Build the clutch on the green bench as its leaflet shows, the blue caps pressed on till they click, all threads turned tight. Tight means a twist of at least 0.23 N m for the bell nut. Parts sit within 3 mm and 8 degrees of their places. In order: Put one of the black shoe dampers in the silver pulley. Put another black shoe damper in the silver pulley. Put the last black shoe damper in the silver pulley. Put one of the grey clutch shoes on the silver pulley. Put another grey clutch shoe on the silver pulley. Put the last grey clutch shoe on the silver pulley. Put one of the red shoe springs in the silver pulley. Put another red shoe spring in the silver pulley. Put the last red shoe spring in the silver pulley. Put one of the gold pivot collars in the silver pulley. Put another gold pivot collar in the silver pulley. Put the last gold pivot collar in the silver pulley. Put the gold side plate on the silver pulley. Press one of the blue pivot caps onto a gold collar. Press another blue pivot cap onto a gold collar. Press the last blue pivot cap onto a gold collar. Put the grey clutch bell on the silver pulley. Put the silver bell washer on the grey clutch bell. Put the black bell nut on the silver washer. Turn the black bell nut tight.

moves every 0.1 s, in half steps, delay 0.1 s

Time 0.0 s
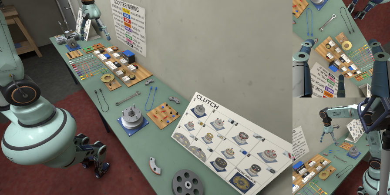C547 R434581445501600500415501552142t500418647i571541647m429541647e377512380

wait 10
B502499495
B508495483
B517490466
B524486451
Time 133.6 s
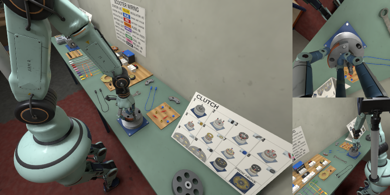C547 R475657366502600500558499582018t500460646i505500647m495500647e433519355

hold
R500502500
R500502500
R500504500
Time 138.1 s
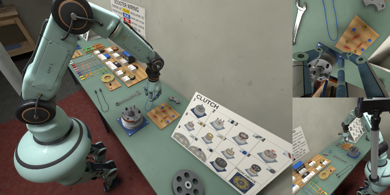C547 R515654390499600500553500415030t500450646i508505646m492505646e454535365

R584544552501582498500
R584542551499582498500
R584544551500584500500
R581544549501580498500
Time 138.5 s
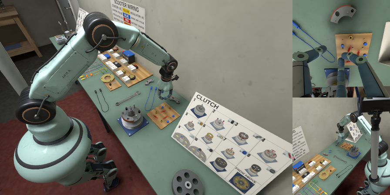C547 R534663401499600500492500400030t500450646i508505646m492505646e467553372

R574538545501572498500
R564534542501564498500
R551530533500552500500
R536526523500540500500
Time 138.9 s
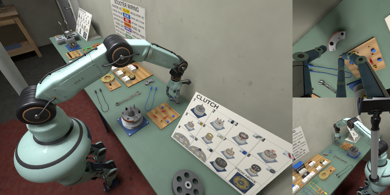C547 R548671410499600500447500415030t500450646i508505646m492505646e475573377

R520522511501526498500
R507518504501512498500
R502508499
hold
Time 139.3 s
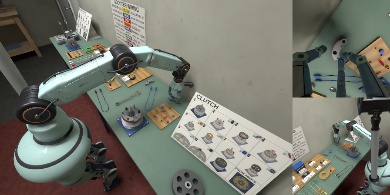C547 R550674411500600501437500423030t500450646i508505646m492505646e477579378

hold
hold
hold
R501508496500504500500
R502514491498506501500
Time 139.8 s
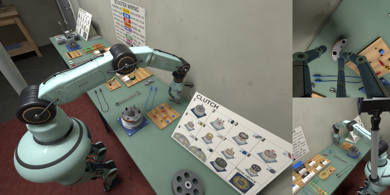C547 R550674411500600501437501423030t500450646i508505646m492505646e477579378

R500520492
R501522496
R499526498
R500526500
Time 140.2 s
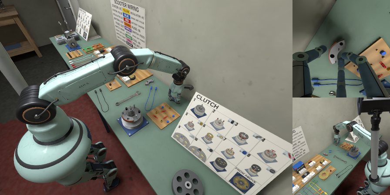C547 R551679410500600500435500424030t500450646i508505646m492505646e478582377

R500522500
R500516500
R500510500
hold
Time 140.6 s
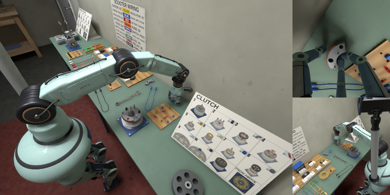C547 R550684409500600500435500424030t500450646i508505646m492505646e478584378

hold
Rt500505500i496498500m504498500
hold
Ri496498500
Rt500505501m503498500
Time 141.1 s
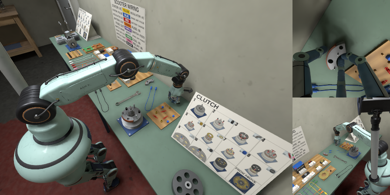C547 R551684410500600500435500424025t500454646i507504647m493504647e478584378

hold
Rt500504500i497499499
Rt500502499i494497497m506498497
Rt500505499i490495494m510496494
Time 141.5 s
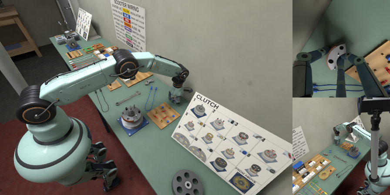C547 R551684410500600500435500424022t500457647i506503648m494502648e478584378

Rt500508498i486493491m514493491
Rt500510498i485493490m515493490
Rt500510498i484493491m516494491
Rm516494491
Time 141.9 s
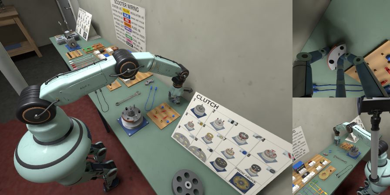C547 R551684410500600500435500424018t500460646i505500647m495500647e478584378

R500498500t500505499i488496494m512496494
R500494500
R500488500
R495478497499498498500t500506499i487495493
R488474493499494498500t500508499i486494492m514495492
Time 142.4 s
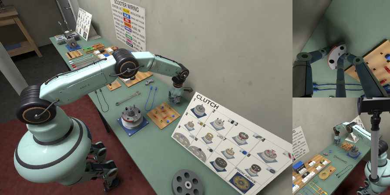C547 R550682409500600500435500424018t500459646i505501647m494500647e478582378

R474472489500488500500t500509498i485494491m515494491
R462474484500484500500t500510498i484493490m517493490
R450470477500482500500
R442468473501480502500i483493490
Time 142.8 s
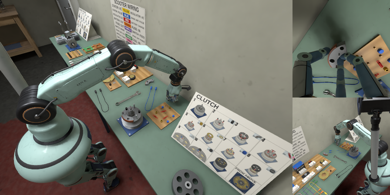C547 R544677407501600500443500418018t500460646i505500647m495500647e474568376

R437464470501478502500t500510498
R435464471500476500500
R438464472500476500500
R435464471501476502500
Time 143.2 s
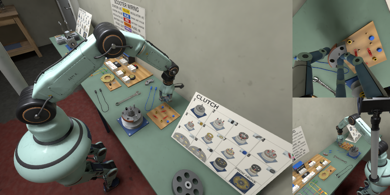C547 R530669400501600500458500409018t500460646i505500647m495500647e465551373

R435466469499478502500
R435466471498478501500
R435464471500476500500
R435464471501476502500
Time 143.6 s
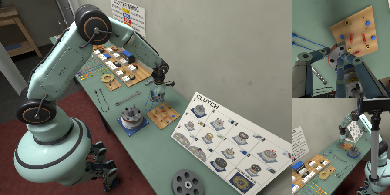C547 R515662394501600500475500403018t500460646i505501648m494500647e455537368

R437466470499478502500
R435466471499478502500
R435464471501476502500
R435464471500476500500
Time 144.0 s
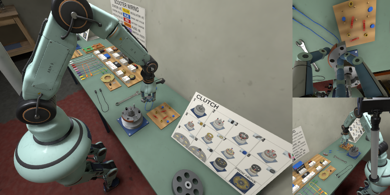C547 R501654388501600500492500400018t500460646i505501648m494500647e444527363

R437466470500478500500
R435466471499476502500
R440468474499478502500
R445474475501478502500
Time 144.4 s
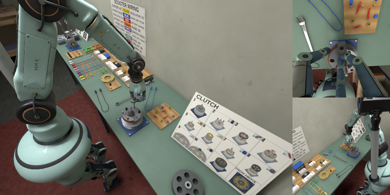C547 R487647382501600500510500401018t500460646i505501648m494500647e431519358

R454488478500478500500
R464506483498480501500
R476522490499482502500
R488530495501484502500
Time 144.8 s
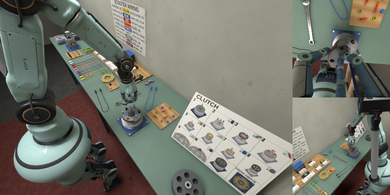C547 R477646377501600500526500403018t500460646i505501648m494500647e427516356

R495526497500490500500
R499516498500496500500
R500508500
hold
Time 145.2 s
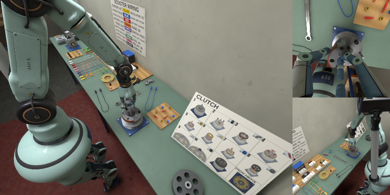C547 R476651377500600500532500405018t500460646i505501648m494500647e430518357

hold
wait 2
R500498500499500502500
R501498502495500506500
R502500501492502509500
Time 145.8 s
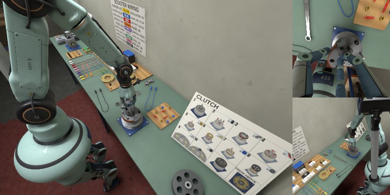C547 R476651377499600499532499405018t500460646i505501648m494500647e431518357

R504500501490502509500
R502500501490502509500
R502500501490502509500
R504502501492502507500
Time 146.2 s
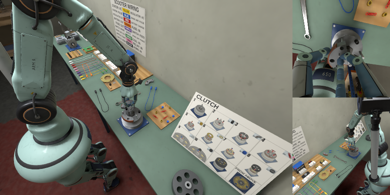C547 R477652377492599492531495405018t500460646i505501648m494500647e434520360

R502506499
R500506500
R498508501
R500508500
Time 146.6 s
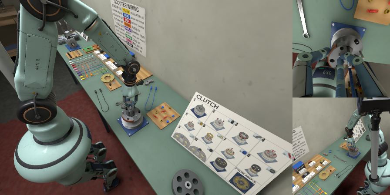C547 R477653377490599489530493405018t500460646i505501648m494500647e436522361

R500508500
R500508500
R500508500
R500506500
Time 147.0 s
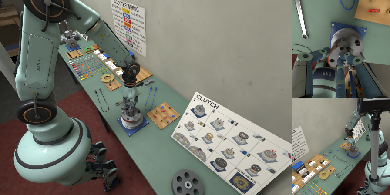C547 R477655377490599489530493405018t500460646i505501648m494500647e437523362

R500506500
R500506500
R500506500
hold
